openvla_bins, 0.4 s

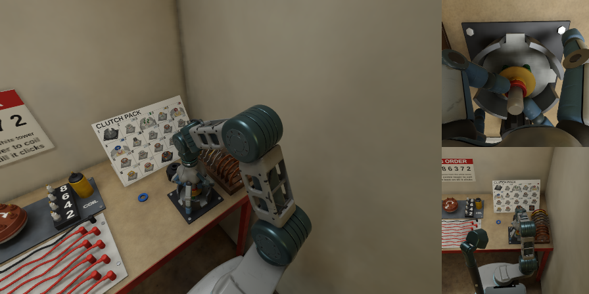R -110 173 803, 0 75 66, -99 -7 9, 26, tips 0 -23 127, 98 0 156, 0 23 127, -98 0 156. Base. Camera 1567, 0 -77 -64

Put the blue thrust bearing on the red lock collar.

128 126 127 128 128 128 58 128 127 128 143 128 118 128 129 128 113 128 118 128 128 128
